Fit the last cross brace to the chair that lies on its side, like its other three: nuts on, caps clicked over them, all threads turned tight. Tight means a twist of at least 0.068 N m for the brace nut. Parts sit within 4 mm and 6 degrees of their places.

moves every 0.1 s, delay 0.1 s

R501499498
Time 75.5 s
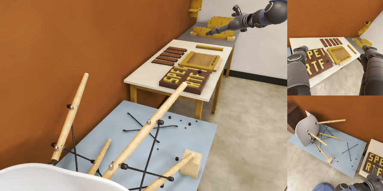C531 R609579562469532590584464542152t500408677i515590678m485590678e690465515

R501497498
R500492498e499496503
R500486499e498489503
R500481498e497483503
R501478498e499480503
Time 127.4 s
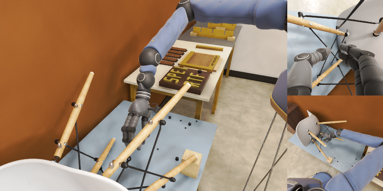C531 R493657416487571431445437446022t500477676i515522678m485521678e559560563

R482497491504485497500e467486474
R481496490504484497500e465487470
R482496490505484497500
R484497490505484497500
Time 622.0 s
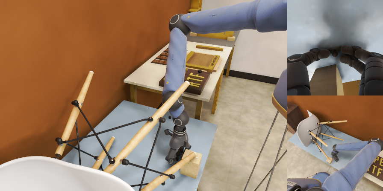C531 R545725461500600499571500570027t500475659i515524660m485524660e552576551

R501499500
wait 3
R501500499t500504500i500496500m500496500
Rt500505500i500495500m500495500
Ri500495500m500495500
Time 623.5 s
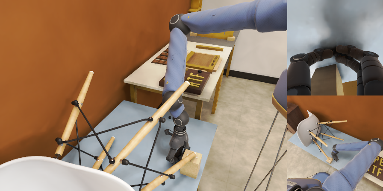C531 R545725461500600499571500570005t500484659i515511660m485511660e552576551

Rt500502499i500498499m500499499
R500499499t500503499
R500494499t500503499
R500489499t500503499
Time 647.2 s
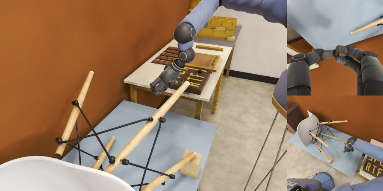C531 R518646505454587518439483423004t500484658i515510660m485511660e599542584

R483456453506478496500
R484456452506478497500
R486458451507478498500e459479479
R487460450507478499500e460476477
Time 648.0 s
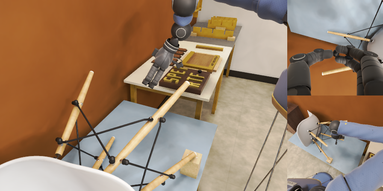C531 R506615466452588504493501400004t500484658i515510660m485511660e562522563

R494468443503481494500e468476468
R495470441503482490500
R497473441503484485500
R499478441503486481500e464477454
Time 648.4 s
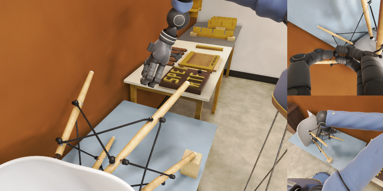C531 R503603442462592498519506402004t500484658i515510660m485511660e545511546

R501483440502488479500e468466448
R504490442503491481500e470465443
R507496444503495483500e473465440
R509505450502498487500e479470444
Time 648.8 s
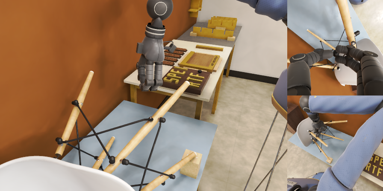C531 R505597418489599498536502407004t500484658i515510660m485511660e531496520

R508513462501500492500e488474456
R507519476500500496500e495479470
R505519488e497491484
R503513496
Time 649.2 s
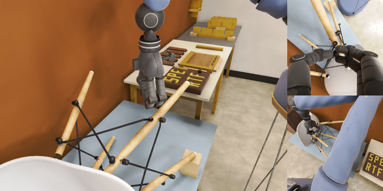C531 R507603403500600500537500407004t500484658i515510660m485511660e527486504

hold
hold
hold
R501499498
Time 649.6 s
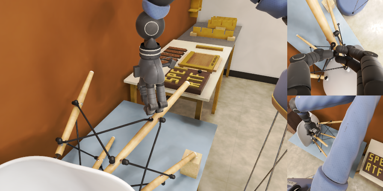C531 R508606403500600499537499407004t500484658i515510660m485511660e527487504

hold
hold
R501499499
Rt500503499i500499500m500498500
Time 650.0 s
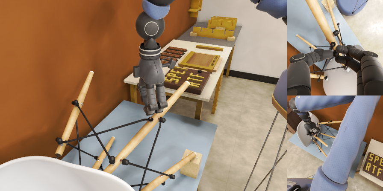C531 R507606403500600499537499407004t500484658i515510660m485511660e527487504

hold
hold
R502500499
R502504501
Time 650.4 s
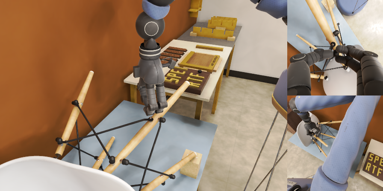C531 R508606403500600499537499407004t500484659i515511660m485511660e527487504

R503509504
R503514506
R502516506501499501500
R502516504
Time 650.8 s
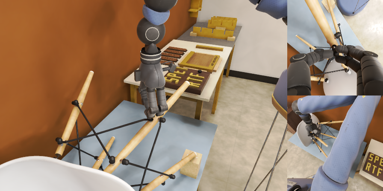C531 R508612405500600500537500407004t500484659i515511660m485511660e526491506

R502513502
R502507500
hold
hold
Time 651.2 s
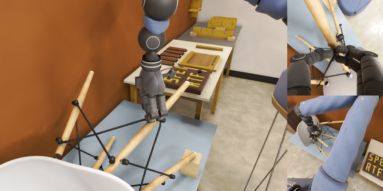C531 R508616406500600500537500407004t500484659i515511660m485511660e525493506

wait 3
R500500499
R500501499
R501501499e500501502
R501501499e500501502
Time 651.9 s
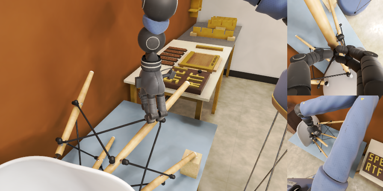C531 R508617406500600500537500407004t500484659i515511660m485511660e525493506

R501501499e500502502
R501501499e500502503
R501501499
R501501499
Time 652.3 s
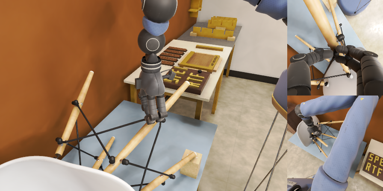C531 R508617406500600500537500407004t500484659i515511660m485511660e525493506

R501502499
hold
R501499499
hold
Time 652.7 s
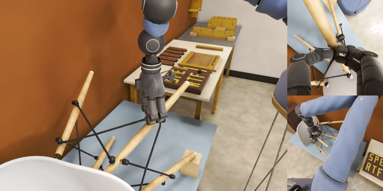C531 R508618406499600500537500407004t500484658i515511660m485511660e524494505

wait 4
Rt500502499i500498499m500498498
Rt500501499i500499499m500499499
Rt500499500i500501500m500500501
Rt500498500i500502500m500502500
Rt500497500i500503500m500503500
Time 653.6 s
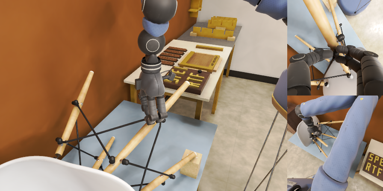C531 R508618406499600500537500407006t500483659i515512660m485511660e524494505

Rt500496500i500504500m500505500
Rt500494500i500510500m500510500
Rt500496500m500508500
Rt500498500i500505500m500505500
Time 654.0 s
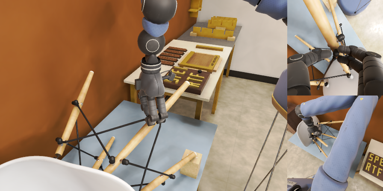C531 R508618406500600500537500407020t500477659i515520660m485520660e524494505

hold
hold
R501494499
R501487499
R503484496500501499500
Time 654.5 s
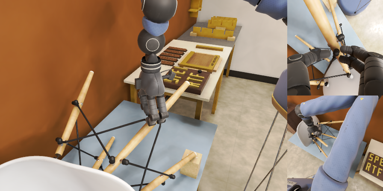C531 R508616406499600500537500407022t500477659i515521660m485521660e525493506

R505486491
R506492487
R506498486
R505502489
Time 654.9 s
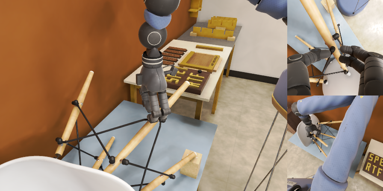C531 R510613402500600500537500407022t500477659i515521660m485521660e524491502

R503501494499500500500
hold
hold
hold
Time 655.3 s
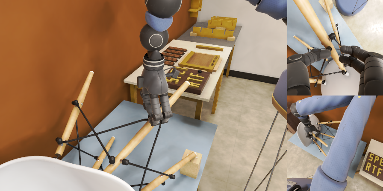C531 R510613401501600499537499407022t500477659i515521660m485521660e524492502

hold
hold
R501502499
R501505500
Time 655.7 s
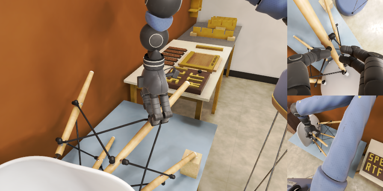C531 R510614401501600499537499407022t500477658i515521660m485521660e524492502

R501506500501499500500
R501507499t500500501
R501509499500500500500
R502510499t500499503
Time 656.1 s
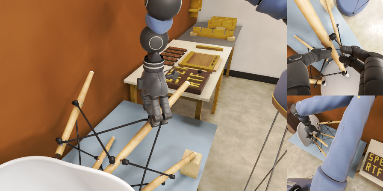C531 R510615401500600500537500407020t500479655i515521660m485521660e523493501

R502511499t500498505
R502511499
R501511499t500497507
R502512498t500496508
R502513498
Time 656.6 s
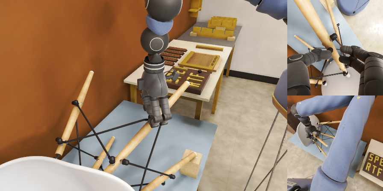C531 R510615402499600501537501407018t500480654i515521660m485521660e523493501

Rt500494509
Rt500493510
Rt500492511
Rt500491512
hold
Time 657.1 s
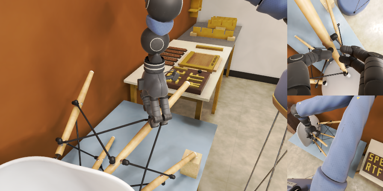C531 R510615402499600501537502407018t500481654i515521660m485521660e523493501

Rt500490512
Rt500490512
R502511498t500489513
R502504499t500489513
R502499500t500488512
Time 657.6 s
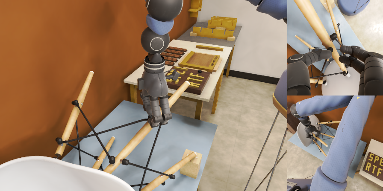C531 R510615401499600502537502407019t500479658i515521660m485521660e523492501

R502495501t500488510
R501490502
R501484502t500490505e508488507
R502476501499500501500t500495501e514471503
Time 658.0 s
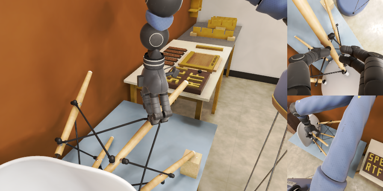C531 R510611402500600500537500407029t500470668i515521660m485521660e525490503

R503466499499500503500t500506493e518464504
R503459498497500506500t500505491i500504500m500504500e521469512
R503453500494500513500t500495493i500512500m500512500
R503450502491500520500t500490498i500514501m500513501
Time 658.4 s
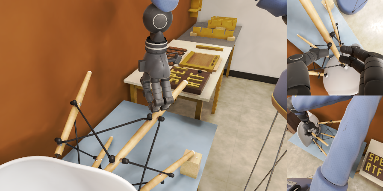C531 R510597402493600497537500407028t500473661i515523660m485523660e534475508

R503451502491500522500m500510501
R503455501491500520500i500505501e529484529
R502466498494500514500
R501477498497500508500
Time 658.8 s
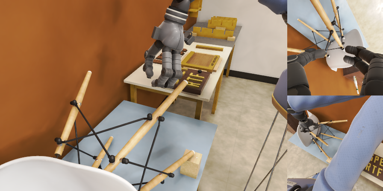C531 R510577403465592485537499407050t500463660i515535661m485535661e546468519

R500488498
hold
hold
hold
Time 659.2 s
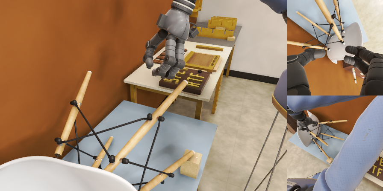C531 R510573402461590483537499407050t500463660i515535661m485535661e547467520

hold
hold
R502499498
hold
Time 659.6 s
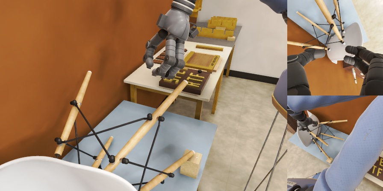C531 R510573403461590483537499407050t500463660i515535661m485535661e547467520

R502499499
hold
hold
hold
hold
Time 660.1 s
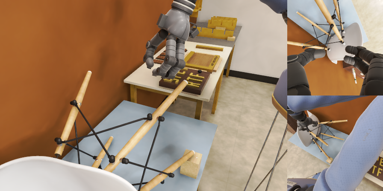C531 R510573403461590483537499407050t500463660i515535661m485535661e548467520

hold
hold
hold
hold
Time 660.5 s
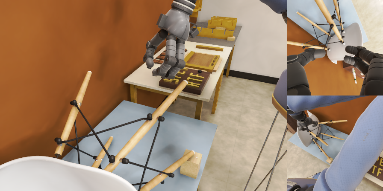C531 R510573403461590483537499407050t500463660i515535661m485535661e547467520

hold
hold
hold
hold
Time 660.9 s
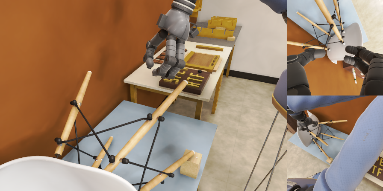C531 R510573403461590483537499407050t500463660i515535661m485535661e547467520

done
